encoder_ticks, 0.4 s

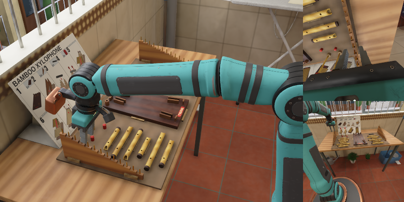R joints 10 6 96 -1 69 2, 738 -118 930, 14 -3 -99, 21 98 0, 32. Camera 432 609 1646, 10 -79 -60, -99 -13 0
2159,2117,3143,2042,2838,2075,32

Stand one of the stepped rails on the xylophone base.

2159,2118,3149,2044,2829,2075,32
